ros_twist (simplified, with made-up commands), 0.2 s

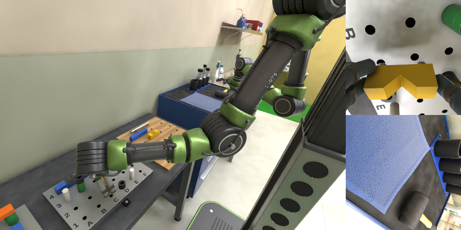R 382 -394 1094, 65 -37 -67, 58 -33 74, 126, tips 0 -75 146, 12 74 147, -12 74 147. L 462 501 926, 4 -21 -98, 97 -24 9, 63, tips 0 40 145, 12 -39 147, -12 -43 147. Base. Camera 80 728 1439, 45 -76 -47, -82 -56 11

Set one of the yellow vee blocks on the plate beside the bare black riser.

right_twist: {linear: {x: -0.001, y: 0.002, z: 0.001}, angular: {x: 0.00, y: 0.00, z: 0.00}}
right_gripper: {position: 0.126}
right_thumb: {thumb_x: 0.000, thumb_y: 0.000, thumb_z: 0.000}
right_index: {index_x: 0.000, index_y: 0.000, index_z: 0.000}
right_middle: {middle_x: 0.000, middle_y: 0.000, middle_z: 0.000}
left_twist: {linear: {x: -0.007, y: 0.004, z: -0.003}, angular: {x: -0.34, y: 0.23, z: 0.25}}
left_gripper: {position: 0.048}
left_thumb: {thumb_x: 0.000, thumb_y: 0.000, thumb_z: 0.000}
left_index: {index_x: 0.000, index_y: 0.000, index_z: 0.000}
left_middle: {middle_x: 0.000, middle_y: 0.000, middle_z: 0.000}
cmd_vel: {linear: {x: 0.000, y: 0.000}, angular: {z: 0.00}}
